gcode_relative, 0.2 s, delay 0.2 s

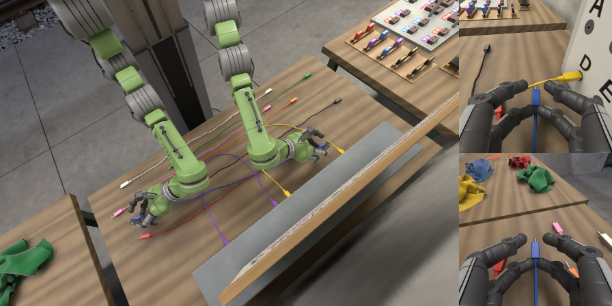R 494 -423 52, -23 -84 -50, -96 26 0, 20, tips 18 -18 146, 18 18 146, -18 9 143, -18 -9 143. L 664 191 53, 20 84 -50, 97 -23 0, 20, tips 18 18 147, 18 -18 147, -18 -8 143, -18 10 144. Base. Camera 796 -205 710, -40 19 -90, 59 80 -10

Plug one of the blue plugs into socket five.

T1 G91 G1 X-14.3 Y1.6 Z14.2 A0.1 B-0.1 C0.4 S20.1
T2 G91 G1 X-44.8 Y1.3 Z15.0 A-0.1 B-0.5 C-0.8 S19.6
